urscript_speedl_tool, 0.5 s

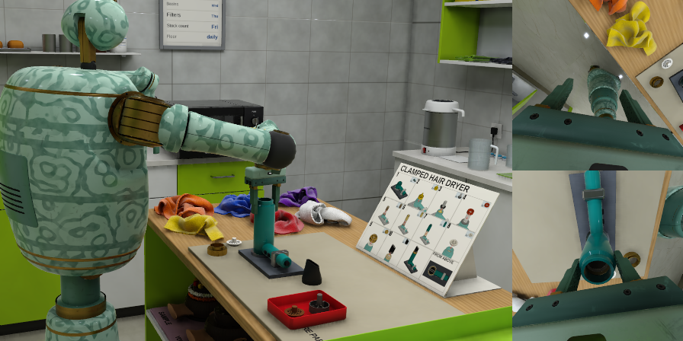R 37 486 1792, 0 100 -1, -85 0 -53, 58. L -342 360 2016, -1 100 0, 85 0 -53, 86. Base. Camera 647, 1 21 98, 100 -3 0

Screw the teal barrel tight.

speedl(in_tool([0.000, 0.000, -0.004, 0.00, 0.00, 0.00]), a=5) # right
rq_move(85) # right
speedl(in_tool([0.000, 0.000, 0.000, 0.00, 0.00, 0.00]), a=5) # left
rq_move(57) # left
set_base([0.000, 0.000, 0.000])
